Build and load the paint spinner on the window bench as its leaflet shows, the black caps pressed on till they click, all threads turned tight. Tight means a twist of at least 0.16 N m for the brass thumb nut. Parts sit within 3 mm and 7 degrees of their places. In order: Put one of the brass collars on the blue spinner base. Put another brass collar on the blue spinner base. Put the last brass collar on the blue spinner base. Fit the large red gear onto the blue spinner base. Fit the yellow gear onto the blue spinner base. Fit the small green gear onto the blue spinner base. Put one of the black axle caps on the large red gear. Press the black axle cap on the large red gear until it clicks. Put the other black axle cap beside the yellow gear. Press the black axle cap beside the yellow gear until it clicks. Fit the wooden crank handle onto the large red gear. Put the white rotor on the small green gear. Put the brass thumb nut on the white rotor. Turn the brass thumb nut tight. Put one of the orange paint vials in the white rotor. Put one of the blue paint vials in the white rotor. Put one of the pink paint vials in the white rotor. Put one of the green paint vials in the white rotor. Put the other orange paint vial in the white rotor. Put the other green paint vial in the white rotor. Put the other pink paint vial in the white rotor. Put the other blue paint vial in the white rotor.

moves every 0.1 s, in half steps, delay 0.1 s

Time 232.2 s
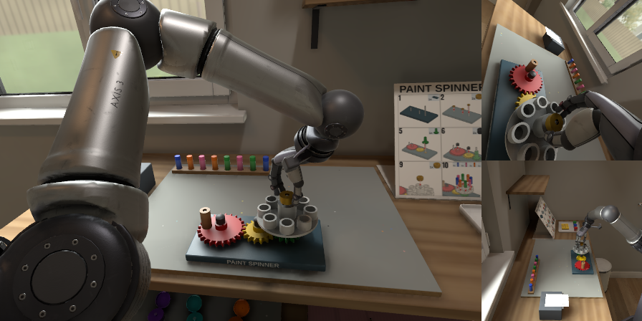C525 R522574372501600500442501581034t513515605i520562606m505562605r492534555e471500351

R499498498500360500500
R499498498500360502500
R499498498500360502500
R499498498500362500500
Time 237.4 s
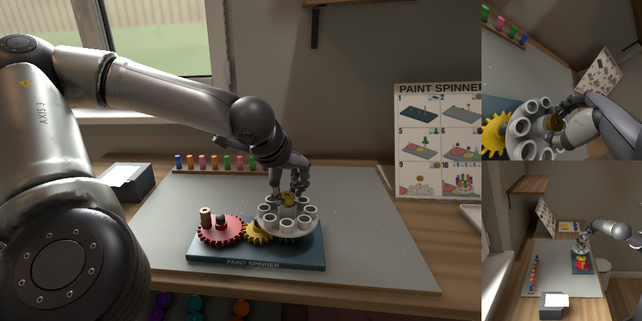C525 R522575371500600501576499565034t513515605i520562605m505563605r492534554e435509349

hold
hold
R498498500500454500500
R496498499498410500500e578460511
R498498500500372500500
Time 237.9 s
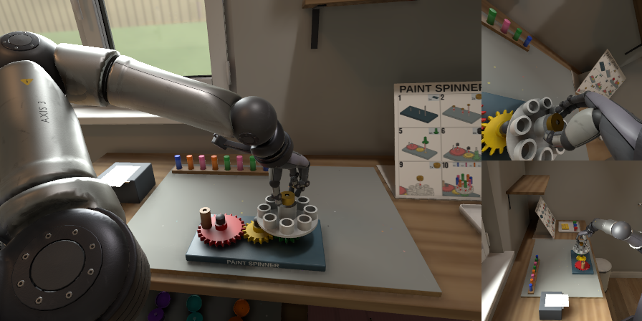C525 R522575371500600500568500573035t513515605i520562605m505563605r492534555e436508349

R500498498500358498500
R500498498502352499500
R499498498502350499500
R497498497502350500500
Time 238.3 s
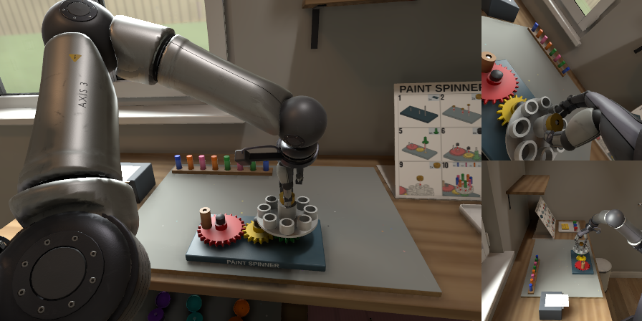C525 R522575372501600499500501600035t513515605i520562605m505563605r492534555e455501350

R497498497502350500500
R499498498501350502500
R499498496500350500500
R499498496500350500500
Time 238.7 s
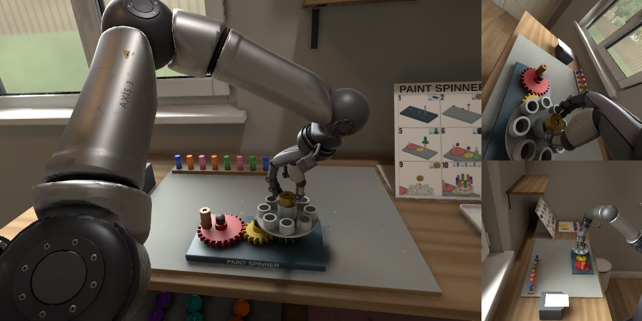C525 R522575372501600500426500568035t513515605i520562605m505563605r492534555e473500351

R499498496500352500500
R499498498500352500500
R500498498500352500500
R500496500498352500500
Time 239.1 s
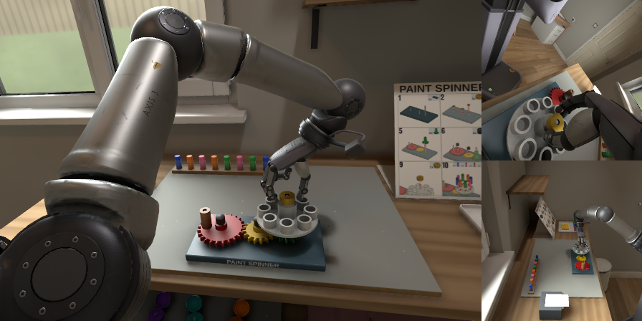C525 R522575371501600501400501492035t513515605i520562605m505563605r492534555e480504353

R500498500498352500500
R498496500498350500500
R499498498498350500500e419516517
R498496500498350501500e385534521
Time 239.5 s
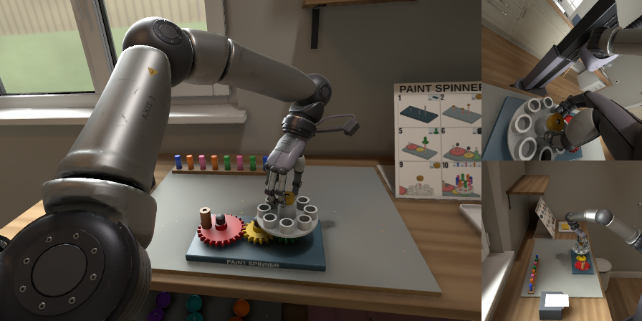C525 R522575371501600501437502422035t513515605i520562605m505563605r492534555e475507356

R499498498498356501500t499505500i500496500m500495500e367552522
R498498500496386501500i500495500e383554516
R498498500498422500500t500505500i500495500m500495500e415544510
R499498498498458500500t500505500i500495500m500494500
